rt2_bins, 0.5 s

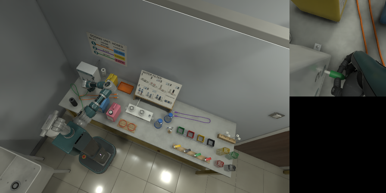R 374 -556 56, 67 -36 -65, -71 -6 -70, 2, tips 17 36 105, 18 60 108, 6 45 62, -10 44 56, -22 42 50. Base. Camera -491 28 1631, 15 -44 -88, -87 -48 9

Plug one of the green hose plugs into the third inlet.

0 128 122 128 128 128 128 255 128 131 126 129 125 127 128 128 128 128 128 128 128 128 128 128 128 128
